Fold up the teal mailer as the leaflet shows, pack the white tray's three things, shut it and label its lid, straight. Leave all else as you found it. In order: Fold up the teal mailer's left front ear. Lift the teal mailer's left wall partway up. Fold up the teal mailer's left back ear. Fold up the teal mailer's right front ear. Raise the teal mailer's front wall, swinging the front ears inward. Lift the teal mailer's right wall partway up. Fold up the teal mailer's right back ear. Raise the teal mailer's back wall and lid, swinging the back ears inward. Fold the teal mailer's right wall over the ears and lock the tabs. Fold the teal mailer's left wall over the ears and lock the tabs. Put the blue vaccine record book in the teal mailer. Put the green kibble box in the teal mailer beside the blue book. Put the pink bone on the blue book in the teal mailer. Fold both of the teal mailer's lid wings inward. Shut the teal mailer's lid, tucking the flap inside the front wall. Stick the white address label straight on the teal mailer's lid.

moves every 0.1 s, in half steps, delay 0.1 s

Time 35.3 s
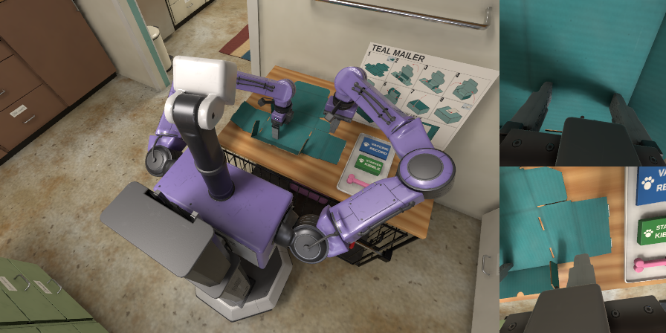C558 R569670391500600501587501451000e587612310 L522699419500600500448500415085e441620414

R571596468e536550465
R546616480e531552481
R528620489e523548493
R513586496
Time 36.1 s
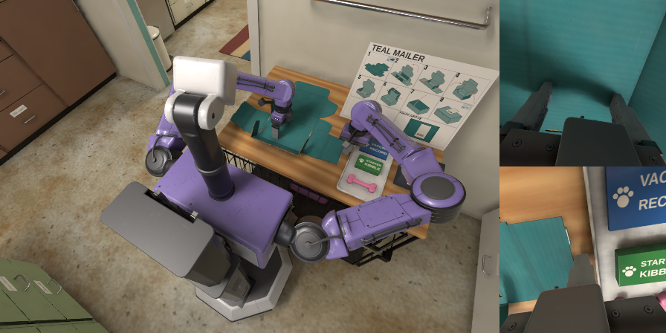C558 R585695384500600500587500451000e595625303 L522699419500600500448500415085e441620414

R502506504
R500518504
R498530505
R496528506
R495518507
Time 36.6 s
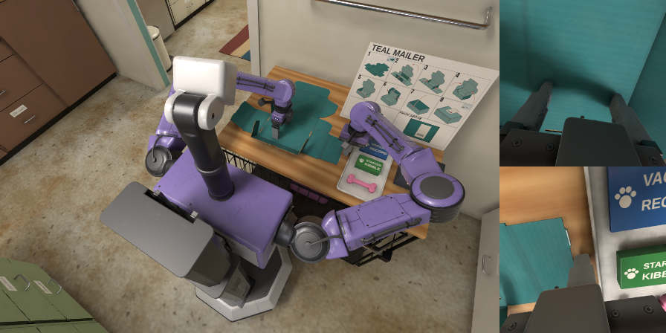C558 R585698384500600500587500451000e596625303 L522699419500600500448500415085e442620414

R493506508
R493504508
R495492507
R496478506
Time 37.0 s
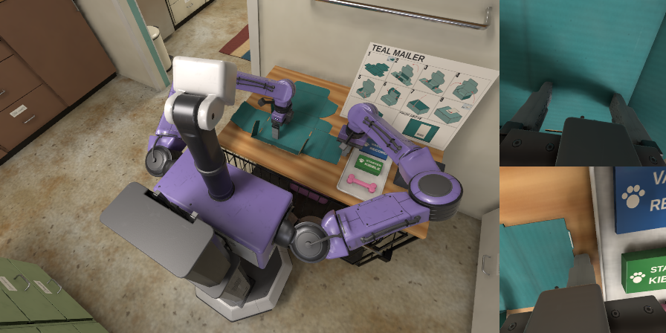C558 R583699385500600500587500451000e595625305 L522699419500600500448500415085e442620414

R493458508
R487448511e493482499
R480442514e491480504
R471446518
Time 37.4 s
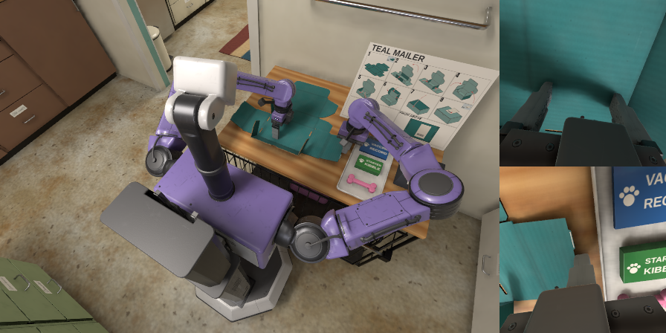C558 R583693385501600500587499451000e594623304 L522699419500600500448500415085e441620414

R463454524
R456466528
R452480530
R454490529
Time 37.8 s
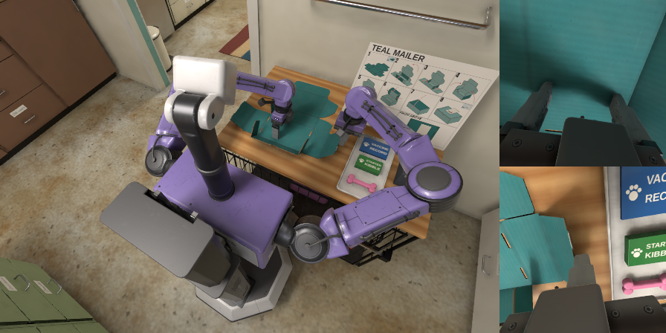C558 R577684388501600500587499451000e592618307 L522699419500600500448500415085e442620414

R468490522
R489482510
R513462498e500494487
R526450499
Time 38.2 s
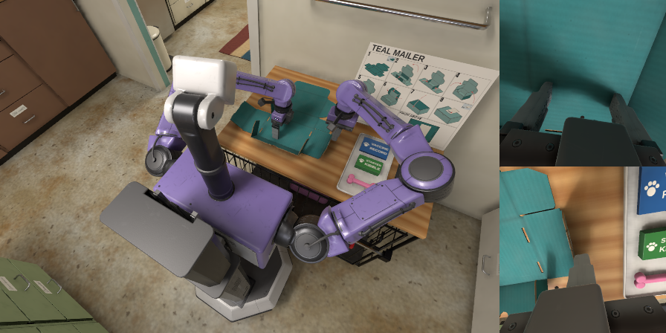C558 R571681392500600500587500451000e589615311 L522699419500600500448500415085e442620414

R531460536
R528480582
R529506615e461518603 L501526502
R527522620e457534609
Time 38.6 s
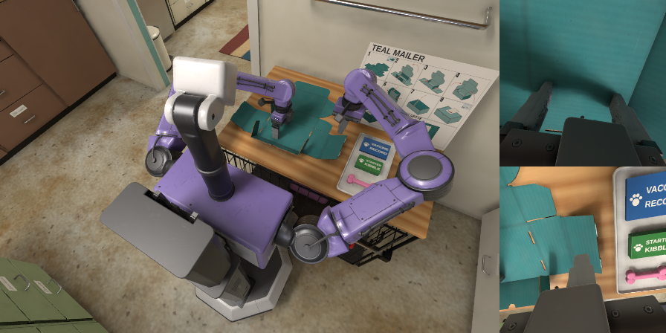C558 R576673396500600500587500451000e587614314 L522699419500600500448500415085e442620414

R524552600e466546592
R518584574e479552568
R511614541e497552539
R508618521e508550521
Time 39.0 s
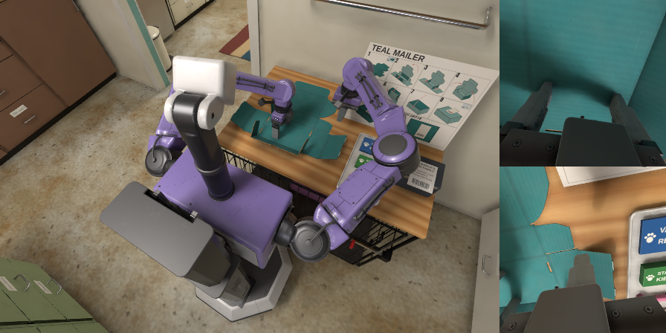C558 R580680414500600499587500451000e581621331 L522699419500600500448500415085e442620414

R503588507
hold
hold
R500504504 L499526503
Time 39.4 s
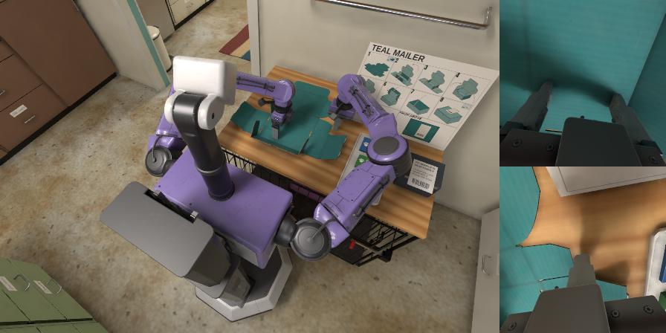C558 R580696416500600500587500451000e582628334 L522699419500600500448500415085e442620414

R502504504
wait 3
R501506502
hold
hold
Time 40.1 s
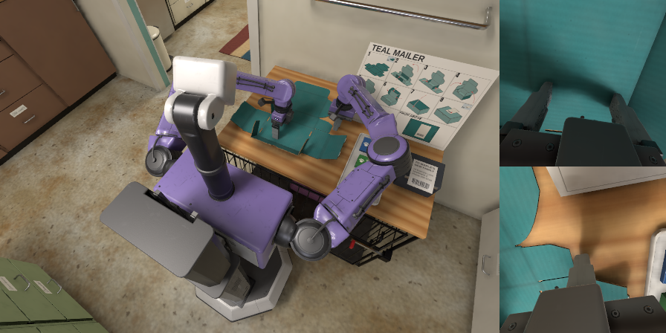C558 R580696416500600500587500451000e582628334 L522699419500600500448500415085e442620414

R504504503
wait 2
R499518503
R495528504
R494528505
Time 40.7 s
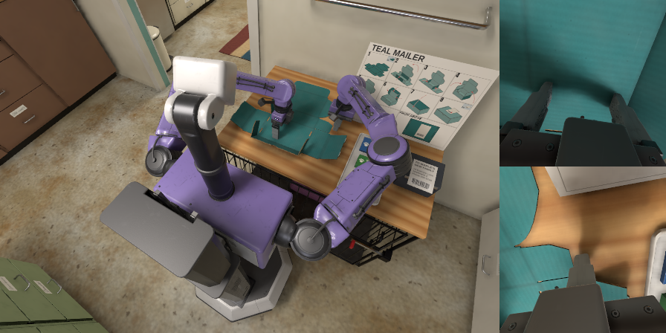C558 R581696416500600500587500451000e582628334 L522699419500600500448500415085e442620414

R493516508
R493508508
R491506509
R493496508
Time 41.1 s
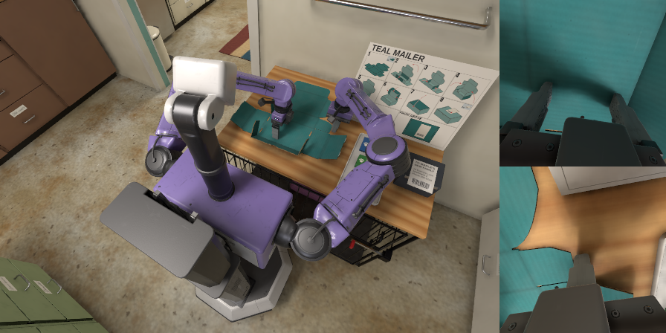C558 R579699417500600500587500451000e581629335 L522699419500600500448500415085e442620414

R495482507
R496470506
R495462507
R487458511e492486502
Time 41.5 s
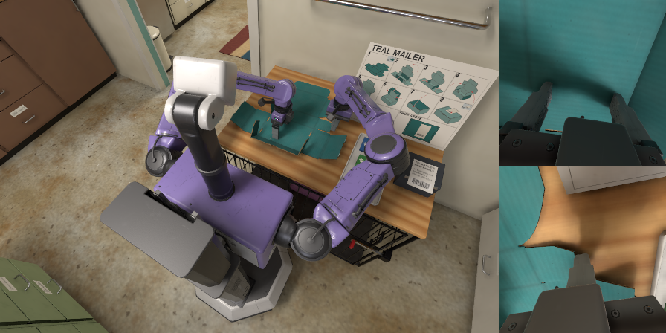C558 R578696417500600500587500451000e580628335 L522699419500600500448500415085e442620414

R478454515e487486506
R468454522
R458456527
R446466535
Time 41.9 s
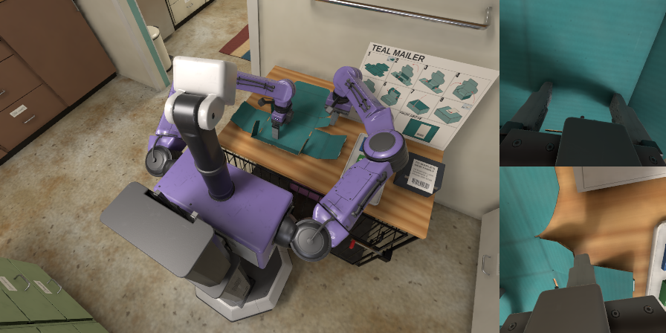C558 R575688419500600500587500451000e578625336 L522699419500600500448500415085e442620414

R437478539
R430498543
R430520543
R439546538e466528536
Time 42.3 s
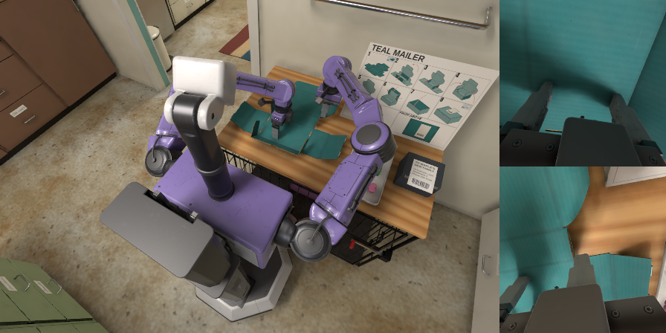C558 R565682425500600500587500451000e571623342 L522699419500600500448500415085e442620414

R452566530
R472580520
R487576511
R498552505
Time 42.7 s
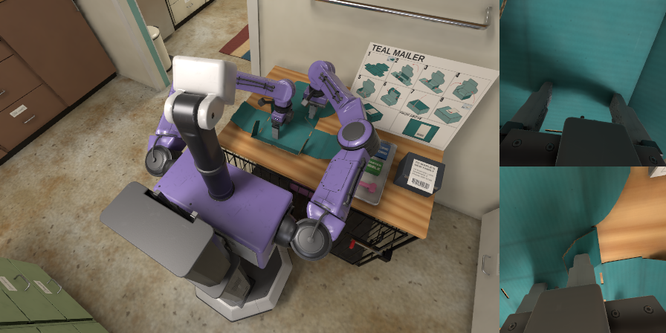C558 R555692430500600500587500451000e565628348 L522699419500600500448500415085e442620414

R505518502
R519466493
R535424485e518466473
R556394473e528454462
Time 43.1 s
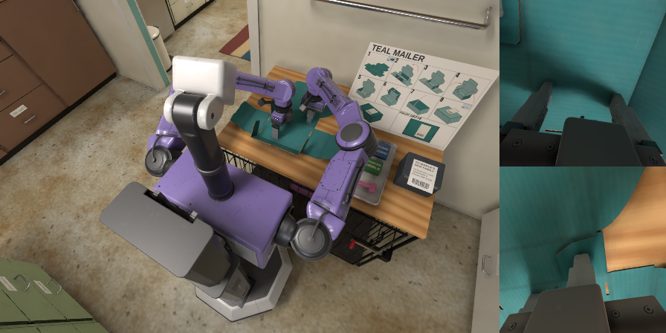C558 R555696430500600500587500451000e566629348 L522699419500600500448500415085e442620414

R565402473502500499500
R562436508519500489500
R548472553535500481500
R533510577533500482500
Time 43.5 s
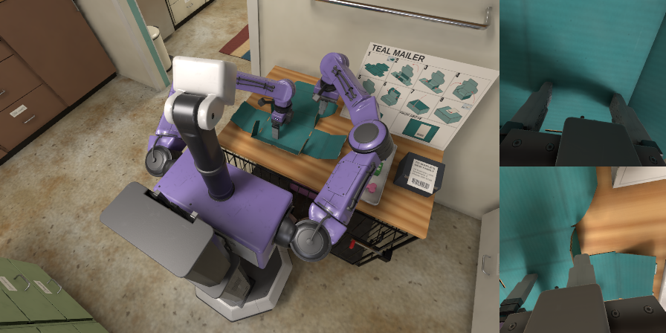C558 R566679426502600504587500451000e571622341 L522699419500600500448500415085e442620414

R525540575
R513570549e485548534
R504584522e501544520
R495568498 L500526504500494500500
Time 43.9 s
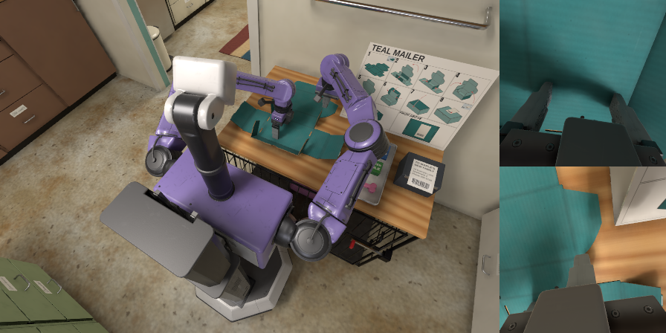C558 R570683438510598518587500451000e568625345 L522699419500600500448500415085e442620414

R490536485 L500526504500492500500
R490510483 L501526506500490500500
R491500486 L501526506501488502500
R491498486500500500500
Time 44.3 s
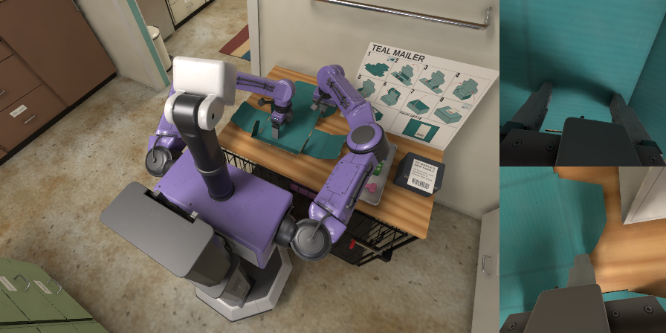C558 R569690436510598519587500451000e571627343 L522698419500600500449500414086e441620414

R491496486502500499500
R490494485504498498500
R488492484503498496500
R489490481503498496500 L503526505500492500500
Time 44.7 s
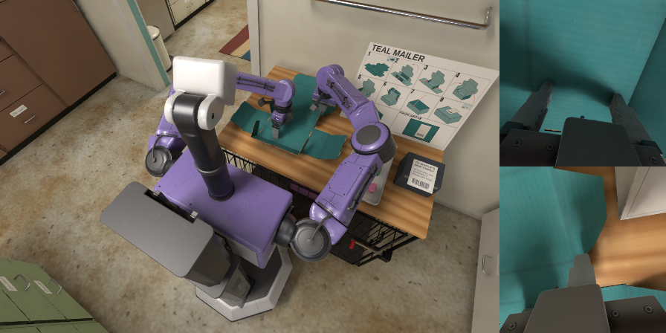C558 R568688434512597522587500451000e572624340 L522699419500600500450500414086e442620414

R487488477501500497500
R487488477502500499500
R486488476502500499500
R484490472504500498500e515478471
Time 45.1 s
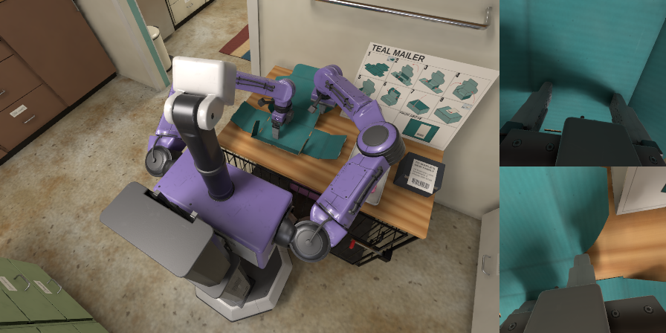C558 R566684431515595526587500451000e574619336 L522699419500600500450500413086e442620414

R483490468504500498500e516478468
R486498476
R492504488500498500500 L501526506
hold
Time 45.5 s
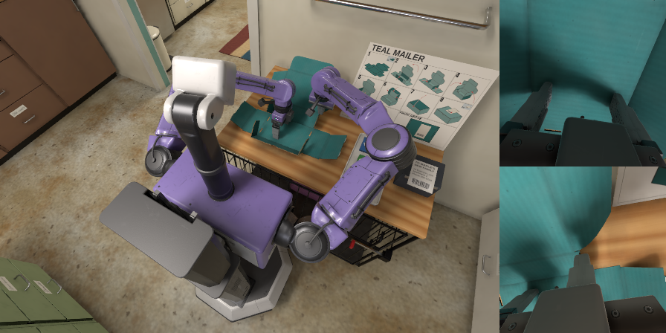C558 R564680427517594530587500451000e576615331 L522699419500600500450500413086e442620414

hold
hold
R493506490498500501500 L500526504500494500500
R486502480501502497500 L500526504500496500500
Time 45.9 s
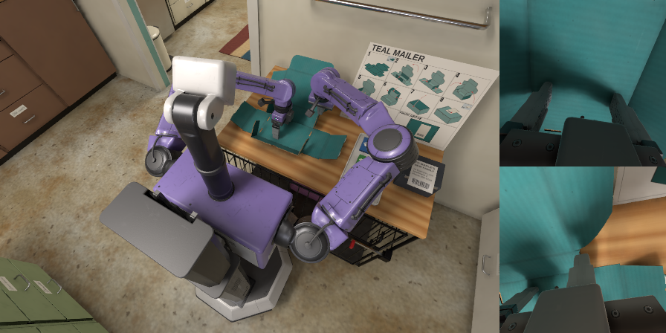C558 R563680426517594531587500451000e576614330 L522699419500600500450500413086e442620414

R477500462506502495500 L499526503501498502500
R472504451508500494500 L499526503501500502500
R470514448509500496500e512476456
R474524450507500497500e510486466
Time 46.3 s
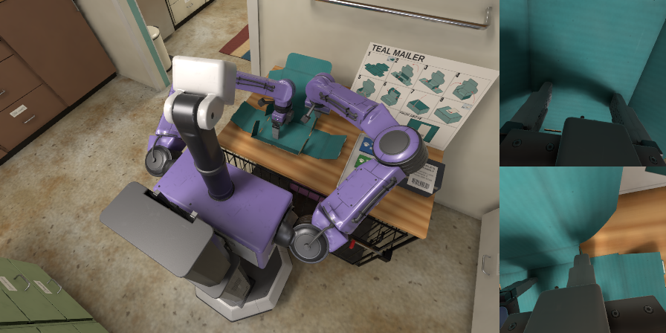C558 R559678419520591536587500451000e577610325 L522699419500600500450500413086e442620414

R480528467
R487524482
R494518496
R499516503498500501500
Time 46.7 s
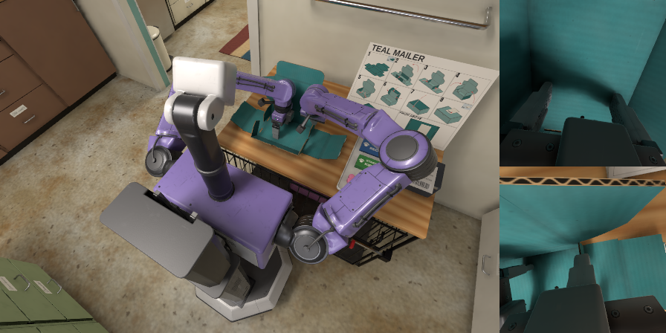C558 R555681413522590539587500451000e578607320 L522699419500600500450500413086e442620414

hold
R504512505
hold
L499518503
L497480504e491494500
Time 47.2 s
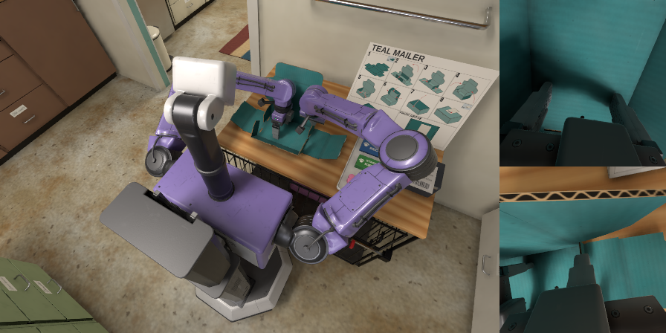C558 R555681413521590539587501451000e578607320 L522699419500600500450500413086e442620414

L494436505
L492390506
L485372505500500500503
L460386510
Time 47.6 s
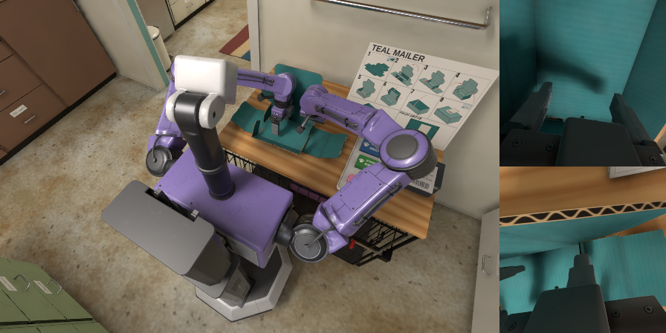C558 R555681414521590538587500451000e578607320 L521690420500600500450500413086e439616413

L433412517500500500505e427468491
L402446523e401486501
L391476523
L417496518
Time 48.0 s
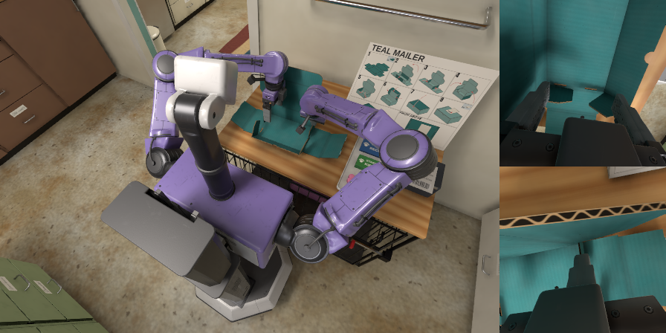C558 R555681413521590539587501451000e578607320 L511672422500600500450501414092e428609411

hold
L490504503
hold
hold
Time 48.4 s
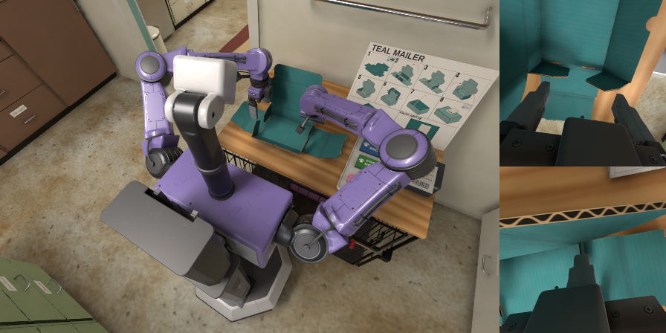C558 R555681414521590538587501451000e578607320 L500671424500600500450500414092e418610411

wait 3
L500500500
hold
hold
L497532495482496509500
L497560488467494518500
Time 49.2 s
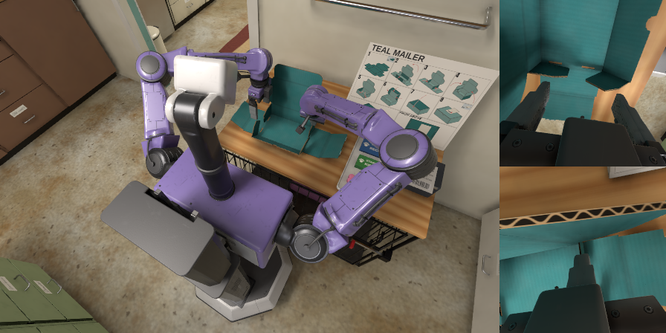C558 R555681413521590538587500451000e578607320 L500671424500600500450500413092e418609411

L497572490468494517500
L500554496483498510500
L501528502491498504500
L503510507491500504494
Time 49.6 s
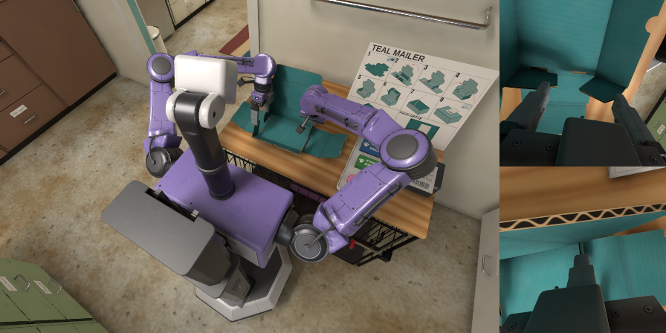C558 R555682414521590538587501451000e578607320 L500681422491598484453482414092e424613414

L508508516489500505500
L510510520489500505482
L511510523493500503500
L511514523496500502483e520518508
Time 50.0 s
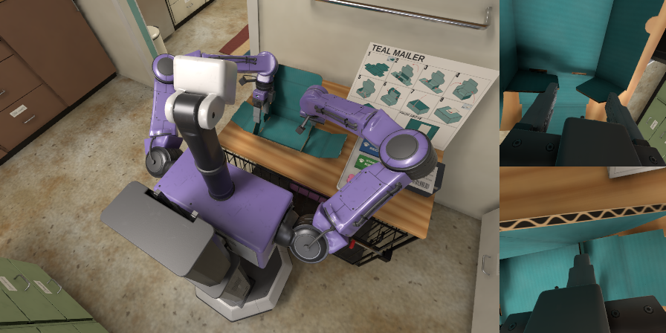C558 R555682413521590539587501451000e578607320 L501681424488597478454475415069e427615414

L511514523506500499500e508514507
L510516522514500493484
L507518519531500485500
L506516513539500479492
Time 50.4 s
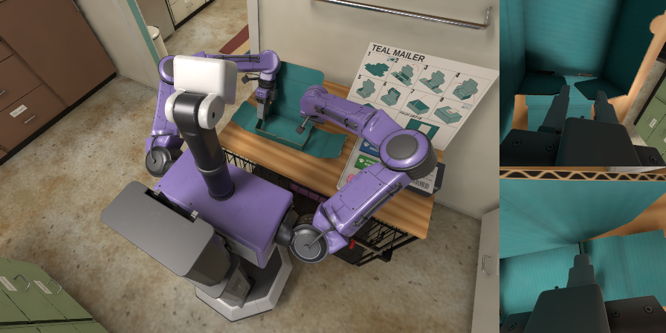C558 R555682414521590539587501451000e578607320 L502683428488597479454476415036e430617415

L503516507533500482500
L502516504
hold
hold
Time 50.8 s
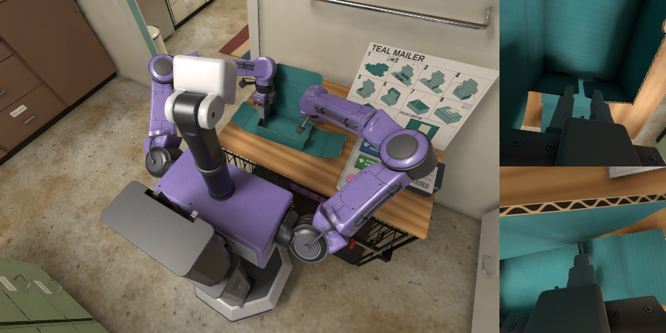C558 R555682413521590539587501451000e578607320 L503684429498600497453496412027e423615415

hold
R500482500
R505460493498500501500 L498514501
R547448477496498511500e537510447
R595460459492494526500e574542418
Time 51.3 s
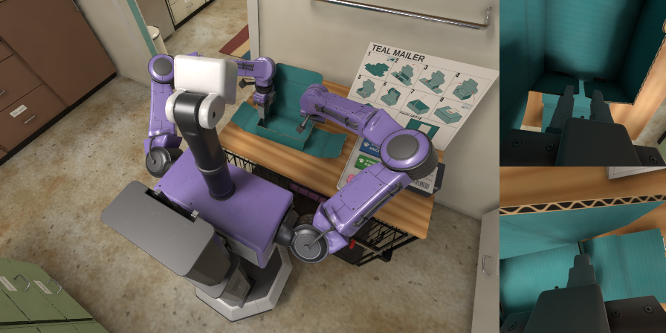C558 R555679413521590538587500451000e578606319 L503684430498600497453496412027e423615415

R632482443488492544500e595574401
R642500436484488554500e583586409 L502514499
R633526434480486561500e565590431
R618552441481486562500e547586460
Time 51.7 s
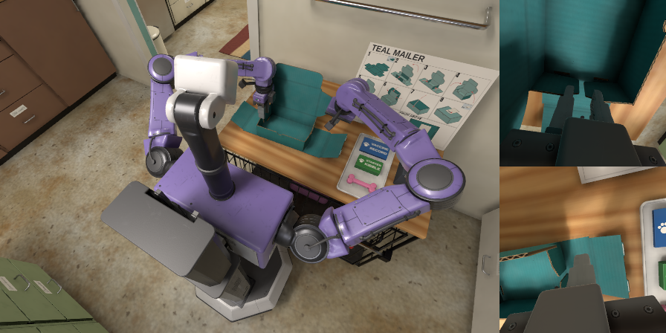C558 R574674404500594534587517454000e591616304 L503684430498600497453497412027e423615415

R578594460484488554500e532578493
R540620481488490544500e520570519
R507598497492494526500
R501550502
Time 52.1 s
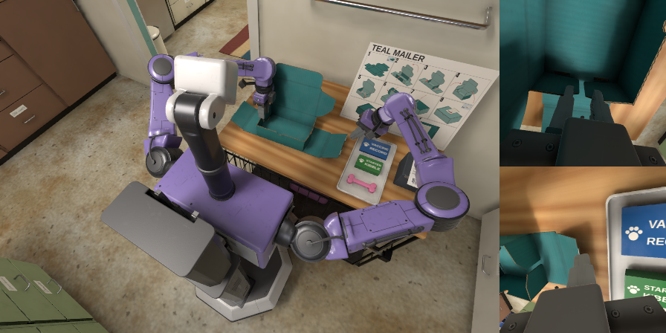C558 R590687395465591523581542459000e598630300 L503684430499600497453497412027e423615415

hold
hold
hold
hold
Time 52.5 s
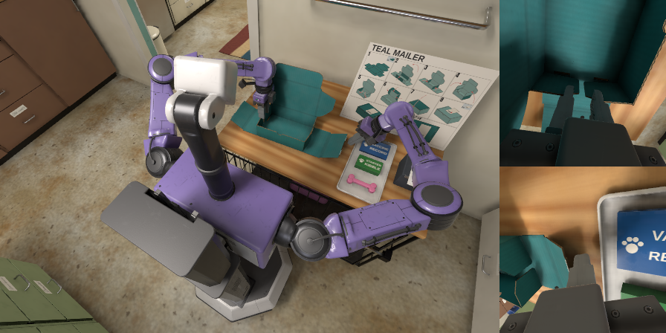C558 R590693395460589522579546459000e599633301 L503684430499600497453497412027e423615415

hold
R498500501
R498498501
hold
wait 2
